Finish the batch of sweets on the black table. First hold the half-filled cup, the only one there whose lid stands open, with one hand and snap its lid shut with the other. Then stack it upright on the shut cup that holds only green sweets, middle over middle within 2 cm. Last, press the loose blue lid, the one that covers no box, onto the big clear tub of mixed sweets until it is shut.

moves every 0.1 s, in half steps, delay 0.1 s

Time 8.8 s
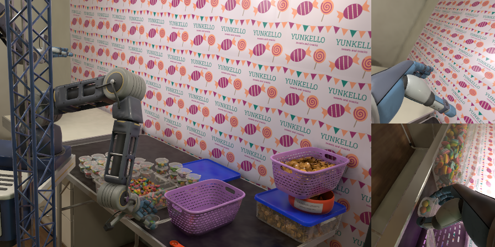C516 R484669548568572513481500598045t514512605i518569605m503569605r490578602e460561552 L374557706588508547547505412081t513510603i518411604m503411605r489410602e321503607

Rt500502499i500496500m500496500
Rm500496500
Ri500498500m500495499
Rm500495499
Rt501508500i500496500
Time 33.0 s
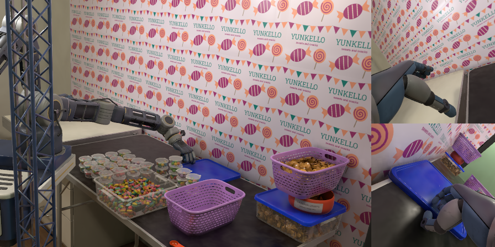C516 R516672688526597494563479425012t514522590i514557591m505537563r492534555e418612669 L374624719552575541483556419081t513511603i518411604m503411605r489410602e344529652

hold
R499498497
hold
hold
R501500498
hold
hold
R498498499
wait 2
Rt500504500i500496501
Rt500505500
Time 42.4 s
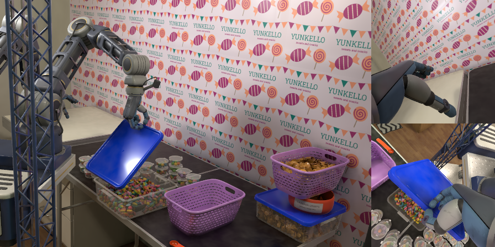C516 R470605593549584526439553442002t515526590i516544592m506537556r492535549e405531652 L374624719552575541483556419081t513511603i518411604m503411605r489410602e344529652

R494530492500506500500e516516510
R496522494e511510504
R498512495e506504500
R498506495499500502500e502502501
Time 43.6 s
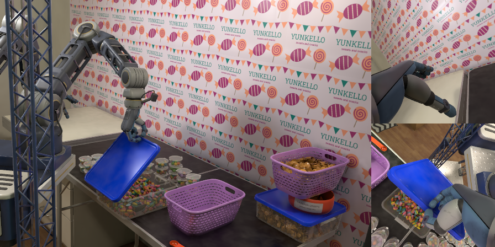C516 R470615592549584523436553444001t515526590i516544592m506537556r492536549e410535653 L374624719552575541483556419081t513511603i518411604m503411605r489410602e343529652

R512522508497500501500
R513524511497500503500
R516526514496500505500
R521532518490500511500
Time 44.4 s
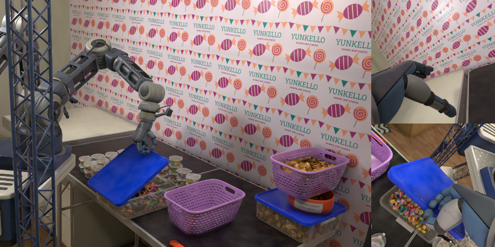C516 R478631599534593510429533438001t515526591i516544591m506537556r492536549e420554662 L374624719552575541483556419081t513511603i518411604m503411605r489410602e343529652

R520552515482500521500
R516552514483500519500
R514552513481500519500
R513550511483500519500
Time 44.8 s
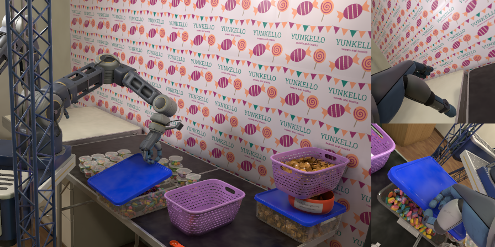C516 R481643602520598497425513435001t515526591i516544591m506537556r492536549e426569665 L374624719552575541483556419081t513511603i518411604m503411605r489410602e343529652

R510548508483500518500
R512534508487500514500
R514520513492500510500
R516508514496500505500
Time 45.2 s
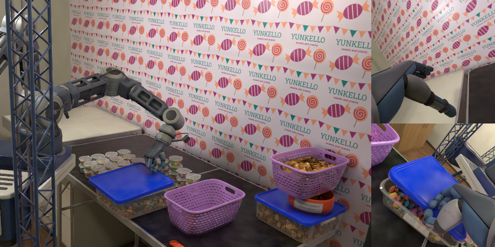C516 R484651604509599487424498435001t515526591i516544591m506537556r492536549e430579665 L374624719552575541483556419081t513511603i518411604m503411605r489410602e343529652

R514504513
R513506511497500503500
R510510508496500505500
R506512502496500505500
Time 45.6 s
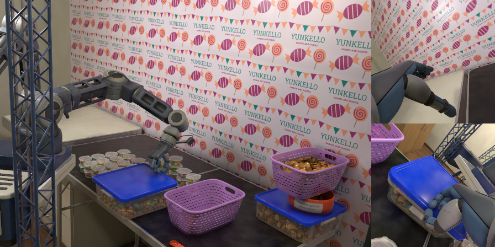C516 R487653607506599485425494435001t515526591i516544591m506537556r492536549e432582664 L374624719552575541483556419081t513511603i518411604m503411605r489410602e343529652

R503510499496500505500e504524499
R501510498496500505500t500503500m500501499e502524501
R499510497t500503499i501495498e502516501
R499510497e503506499
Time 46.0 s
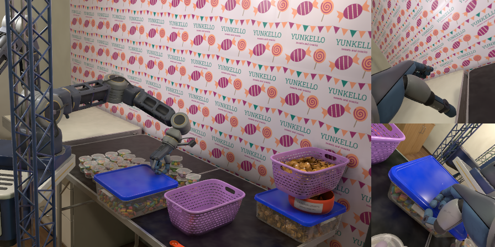C516 R487653607503598482425491435002t515526591i516544589m506537555r492536549e433585664 L374624719552575541483556419081t513511603i518411604m503411605r489410602e343529652

Rt499504499
hold
hold
hold
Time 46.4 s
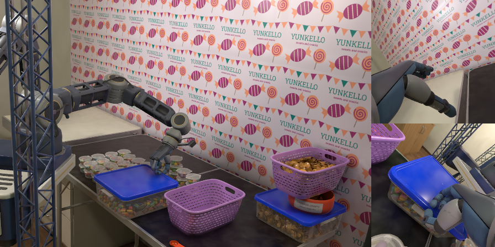C516 R487653607504598482425491435002t515526591i516544589m506538555r492536549e433585664 L374624719552575541483556419081t513511603i518411604m503411605r489410602e344529652

R501498498500500500500
hold
hold
Rt500505498
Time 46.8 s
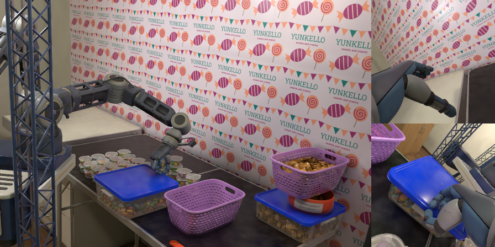C516 R487653607504598482424491435002t515526591i516543591m506538555r492536549e433585664 L374624719552575541483556419081t513511603i518411604m503411605r489410602e343529652

hold
R498498499t500504498i500497498
Rt500501499i500499499
Rt500499500i500501500
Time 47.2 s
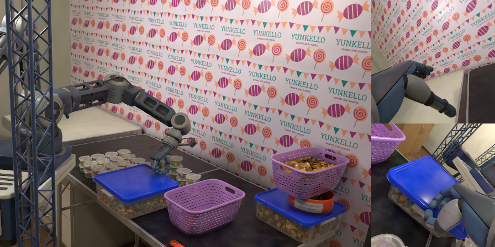C516 R487653607503598482425491435002t515526591i516543591m506538555r492536549e433585664 L374624719552575541483556419081t513511603i518411604m503411605r489410602e343529652

Rt500496500i500503500
Rt500494500i500505500
Rt499492501i498514500m500499503r500499503
Rt500499499i498514500m500500505r500499504
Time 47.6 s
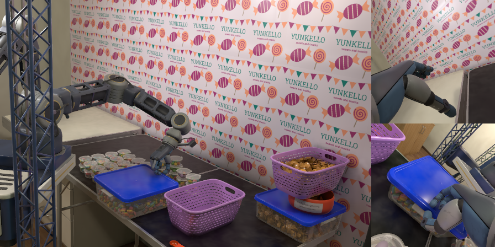C516 R487653607503598482425491435008t515521591i516547591m506538555r492536549e433585664 L374624719552575541483556419081t513511603i518411604m503411605r489410602e343529652

Ri499508501m500499506r500499504
Rt500503499r500499504
Ri500499501m500500503
Rt500501500
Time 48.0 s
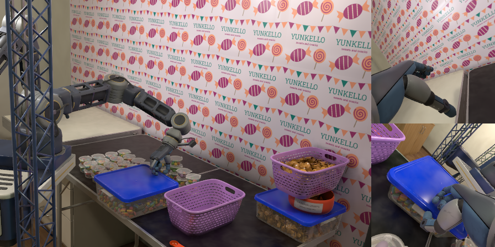C516 R487653607503598482425491435013t514521590i515558592m506536561r492534554e433585664 L374624719552575541483556419081t513511603i518411604m503411605r489410602e343529652

R499498497r500500501
R497492497
R493466495502498501500
R487444489503498497500
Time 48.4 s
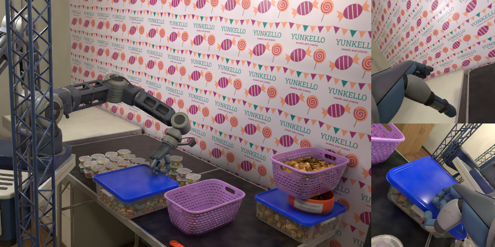C516 R487651606503598482425491435012t514522590i514557592m506537562r492534555e432583664 L374624719552575541483556419081t513511603i518411604m503411605r489410602e343529652

R469454472506500494500
R453480454507502492500
R442494446507500492500
R441498445508500490500e478478507
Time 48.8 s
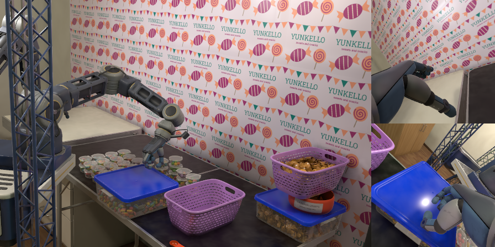C516 R480645600508599486424497435012t514522590i514557592m506537562r492534555e429576665 L374624719552575541483556419081t513511603i518411604m503411605r489410602e343529652

R441500445508500490500
R444504449507500492500
R459520465506500494500
R481532483506500494500
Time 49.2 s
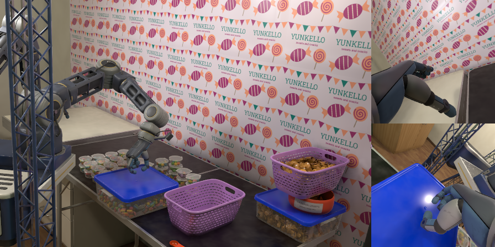C516 R467647589515599493425507434012t514522590i514557592m506537562r492534555e425570666 L374624719552575541483556419081t513511603i518411604m503411605r489410602e344529652

R494524492
hold
hold
hold
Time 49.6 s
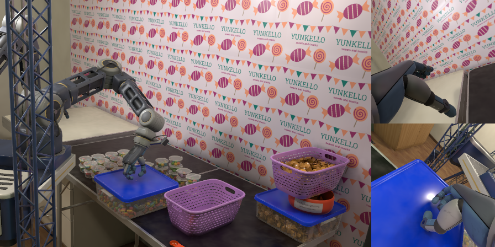C516 R467650588517598494425509435012t514522590i514557592m506537562r492534555e426571665 L374624719552575541483556419081t513511603i518411604m503411605r489410602e344529652

hold
hold
hold
R498506499t500502500i500497500
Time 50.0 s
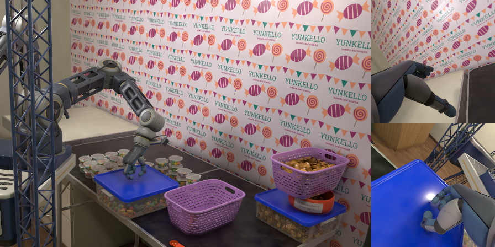C516 R467650588517598494425509435012t514522590i514557592m506537562r492534555e426571665 L374624719552575541483556419081t513511603i518411604m503411605r489410602e344529652

R498516499t500501500i500498499
R499522497t500504499i500495498m500500499r500500499
R499522497t500500499i500499500m499500500r500500501
R501516498t500503499i500496499m500500499r500500499
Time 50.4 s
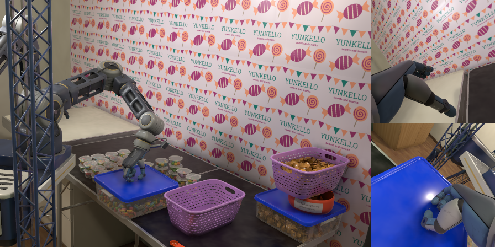C516 R466653588516598494425508435008t514524590i515553590m506537562r492534555e427572665 L374624719552575541483556419081t513511603i518411604m503411605r489410602e344529652

R502514501t500505498i500496500m500500497r500500497
R501514503t501506498i501495500r500500497
R499514504
R498512506t500503499m500500497r500500498
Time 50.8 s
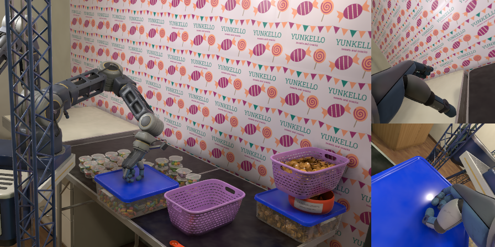C516 R466654588516598493425508435001t515529588i516550588m506537559r492534552e427573665 L374624719552575541483556419081t513511603i518411604m503411605r489410602e344529653

R499512508t500503500i500496501r500500498
R499512508i500496501m500500497r500500498
Rt500495503i499504504m500500505r500500504
Ri498505505
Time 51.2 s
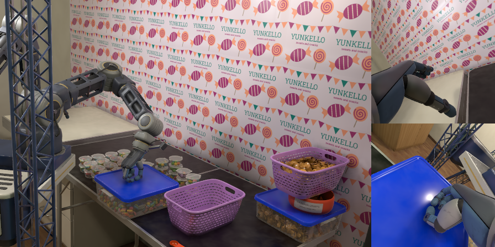C516 R465654588516598493425507434000t515531588i516549588m506537557r492534551e427573666 L374624719552575541483556419081t513511603i518411604m503411605r489410602e344529653

R501500498500500500500i498506505
R499500497t500495503i498506505
Rt499497502i497506505
Ri498507504
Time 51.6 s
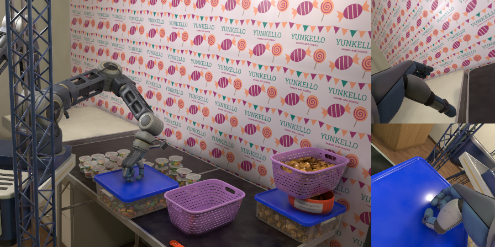C516 R465653588516598492425507434004t515527590i515550590m506537562r492534555e427573666 L374624719552575541483556419081t513511603i518411604m503411605r489410602e344529653

Ri498507504
Ri498508504
hold
hold
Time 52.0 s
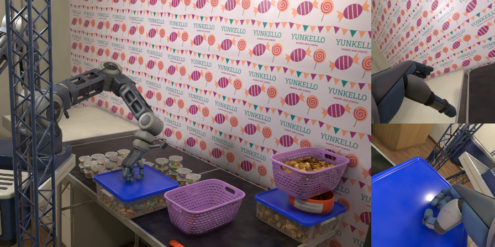C516 R466653588516598493425507434005t514526591i515551591m506537562r492534555e426573666 L374624719552575541483556419081t513511603i518411604m503411605r489410602e344529652

Rt500498500i498509504
hold
Ri497509504
Rt500501500i497509504
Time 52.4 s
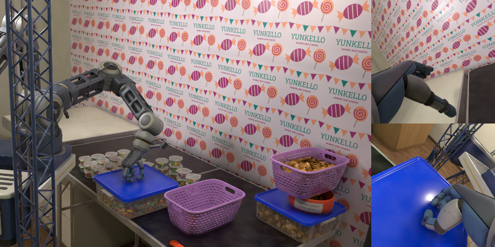C516 R466653588516598493425507434007t514525591i515552591m506537562r492534555e426573666 L374624719552575541483556419081t513511603i518411604m503411605r489410602e344529653

hold
Ri497510505
hold
hold
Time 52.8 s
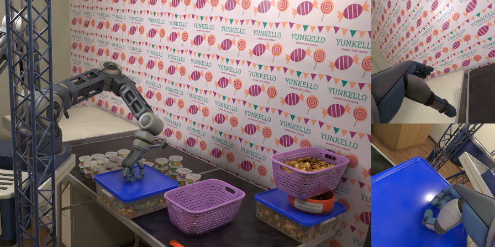C516 R466653588516598492425507434006t514526591i515552591m506537562r492534555e426573666 L374624719552575541483556419081t513511603i518411604m503411605r489410602e344529653

hold
Ri497510504
Ri497511504
hold
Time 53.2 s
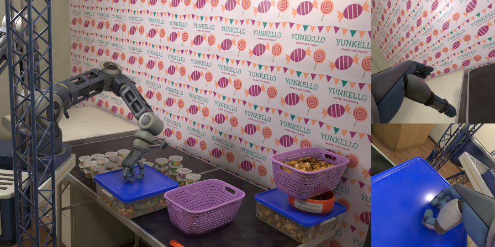C516 R466653588516598492425507434006t514526591i515552591m506537562r492534555e426573666 L374624719552575541483556419081t513511603i518411604m503411605r489410602e344529652

hold
hold
hold
hold
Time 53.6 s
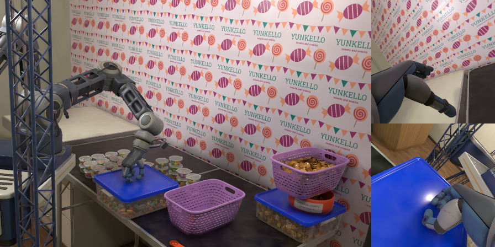C516 R466653588516598492425507434007t514526591i515554592m506537562r492534555e426573666 L374624719552575541483556419081t513511603i518411604m503411605r489410602e344529652

hold
hold
hold
hold
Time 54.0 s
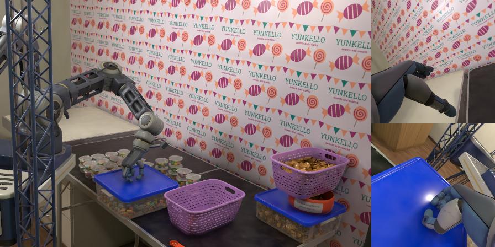C516 R466653588516598492425507434007t514526591i515554592m506537562r492534555e426573666 L374624719552575541483556419081t513511603i518411604m503411605r489410602e344529653

Ri497508504
Ri498508504
hold
hold
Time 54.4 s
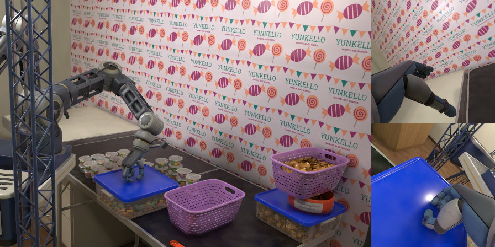C516 R466653588516598492425507434007t514526591i515554592m506537562r492534555e426573666 L374624719552575541483556419081t513511603i518411604m503411605r489410602e344529652

Ri498507504
hold
hold
hold
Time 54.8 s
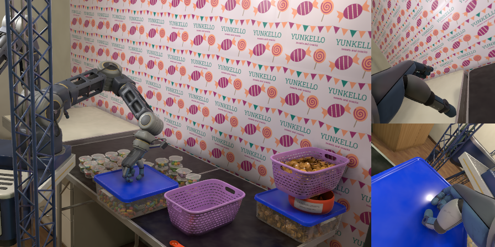C516 R466653588516598492425507434007t514526591i515554592m506537562r492534555e426573666 L374624719552575541483556419081t513511603i518411604m503411605r489410602e344529652

hold
R496508499
R494510500
R493512502i498507505
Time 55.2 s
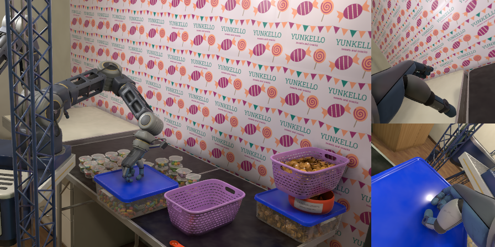C516 R465653588516598492425507434006t514526591i515553591m506537562r492534555e426573666 L374624719552575541483556419081t513511603i518411604m503411605r489410602e344529652

R492512504
R492512504
R492514506
R492514506
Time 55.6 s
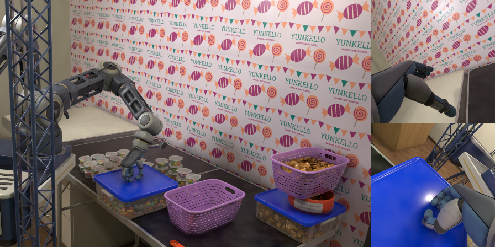C516 R465653588516598492425507434006t514526591i515552591m506537562r492534555e426573666 L374624719552575541483556419081t513511603i518411604m503411605r489410602e344529653

R492514506
hold
R494512504
Ri497508504
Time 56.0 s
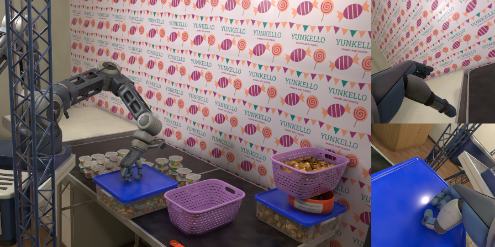C516 R464654589516598492425507434006t514526591i515553592m506537562r492534555e425573666 L374624719552575541483556419081t513511603i518411604m503411605r489410602e344529653

hold
Ri498506503
hold
Ri498505502
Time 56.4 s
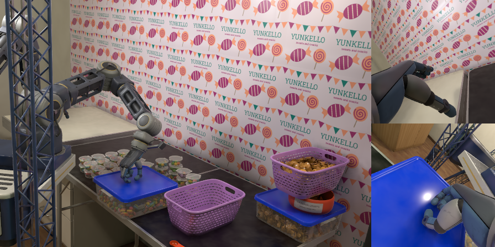C516 R464654589516598492425507434007t514526591i514554593m506537562r492534555e425573666 L374624719552575541483556419081t513511603i518411604m503411605r489410602e343529653

hold
R498510499
R498516499503500499500i498504503
R497522501i498504503
